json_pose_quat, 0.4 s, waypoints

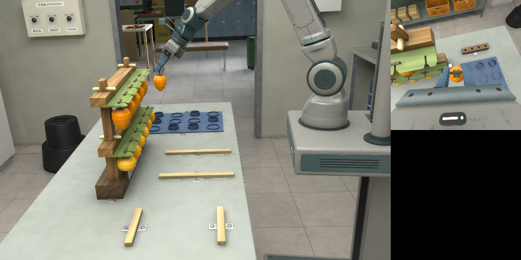R 651 -153 281, 64 0 -77, -1 -100 -1, 30. Base. Camera 280 1264 581, 16 -92 -36, -99 -15 -5
{"arm": {"position": [0.651, -0.153, 0.281], "rotation": [0.001, -0.940, 0.007, -0.340], "gripper": 0.030}, "base": [0.000, 0.000, 0.000]}

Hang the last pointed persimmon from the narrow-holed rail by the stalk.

{"arm": {"position": [0.655, -0.086, 0.301], "rotation": [0.016, -0.938, -0.048, -0.342]}}
